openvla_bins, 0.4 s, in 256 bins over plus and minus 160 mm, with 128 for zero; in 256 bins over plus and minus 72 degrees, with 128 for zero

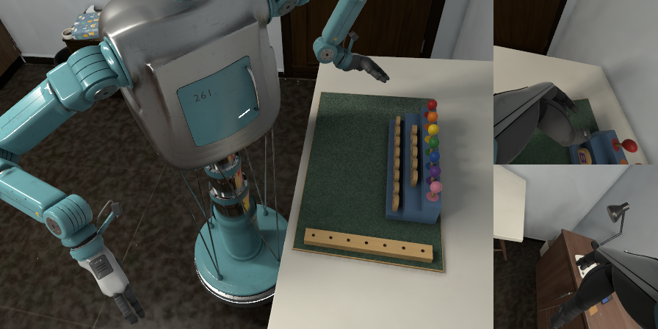R -258 281 914, 12 62 77, 52 62 -58, 96, tips 15 -12 123, 21 106 124, 4 106 125. L 448 -282 1367, 76 63 -18, -45 30 -84, 24, tips 15 -20 124, 15 -74 125, 6 -44 74. Camera 1086, -12 -62 -77

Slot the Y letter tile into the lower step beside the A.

128 128 128 128 128 128 255 128 128 128 128 128 128 128 128 128 118 64 147 111 133 144 63 128 128 128 128 128 128 128 128 129
